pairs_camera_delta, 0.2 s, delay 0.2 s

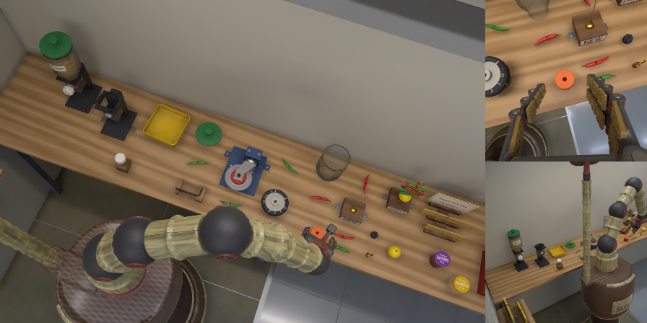R 258 257 1515, 20 -7 98, 85 51 -14, 72. Base. Camera 1604, 6 -38 -92

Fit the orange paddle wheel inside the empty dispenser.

position x=+0 y=+3 z=+15 rotation rx=-0.1 ry=+0.4 rz=+0.0 | base forward=+0 left=+0 turn_left=+0.0
